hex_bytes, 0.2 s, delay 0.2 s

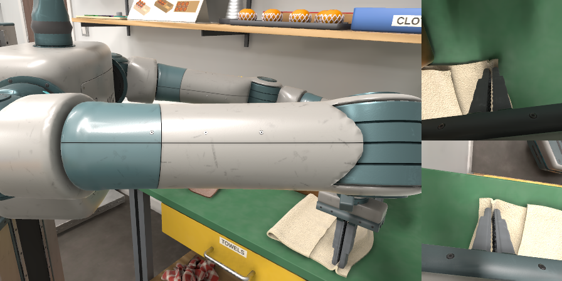R 308 512 592, 1 100 0, -76 1 65, 4. L 446 512 742, 1 100 -1, 76 -1 -65, 4. Base. Camera 529, 1 36 93, 100 -3 0

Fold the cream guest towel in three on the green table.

80284B76288480B7FDF897F87AB7477587F57FEF7B801800802
